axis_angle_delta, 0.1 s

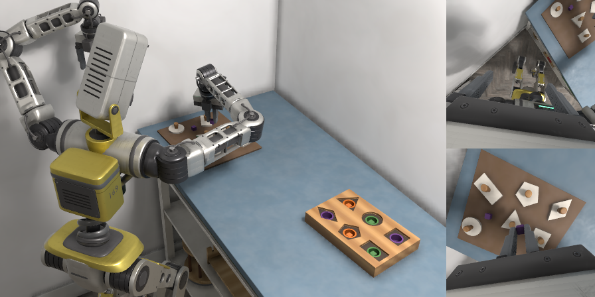R 528 -131 103, 18 1 -98, 5 -100 0, 17. L 281 160 378, 0 0 -100, 0 -100 0, 110. Base. Camera -1077 -863 1214, 75 32 -58, 39 -92 -1

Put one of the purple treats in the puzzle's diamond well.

right position: -2.7 -4.7 -0.2; rotation: 0.03 0.20 -0.98 3.6; gripper: 1.4
left position: 0.0 0.0 0.0
base: 0.0 0.0 0.0
